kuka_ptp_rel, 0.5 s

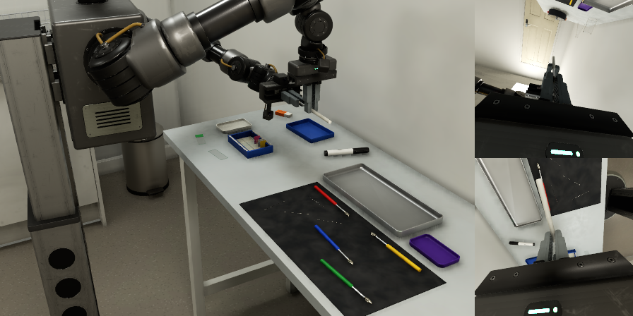R joints 116 12 -117 97 -66 23 -101, 533 -110 238, 0 0 -100, -100 -9 0, 7. L joints 65 32 -92 99 4 18 -112, 528 -46 230, 9 -100 1, 100 9 -4, 6. Torso joints 803. Camera -36 -1265 751, 27 85 -45, 95 -32 -3

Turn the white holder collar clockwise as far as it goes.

R: PTP_REL {A1 -0.14, A2 -0.02, A3 -0.06, A4 -0.03, A5 0.07, A6 -0.12, A7 0.00}
R: GRIP(0.1)
L: PTP_REL {A1 4.78, A2 -0.57, A3 -8.97, A4 -0.25, A5 8.10, A6 -0.33, A7 -50.72}
L: GRIP(3.6)
SET_torso({t1 1.2})
